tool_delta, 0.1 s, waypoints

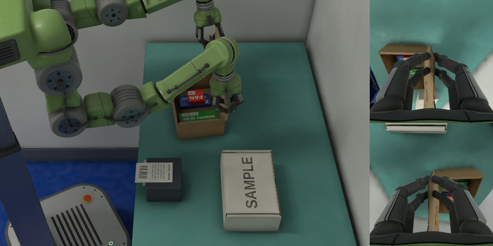R 137 1170 1152, 13 98 14, -99 14 -5, 0, tips 18 -7 146, 18 7 146, -18 7 146, -18 -7 146. L 95 1170 1460, 17 98 -11, 97 -14 21, 2, tips 18 8 147, 18 -10 147, -18 -9 147, -18 8 147. Base. Camera 1355, 0 74 68, 100 0 0

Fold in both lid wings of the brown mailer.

R497514498506505534500t500513493i500482490m500481490r500518490 L497486499495506465498t500484493i500519491m500518490r500484491 B500500500
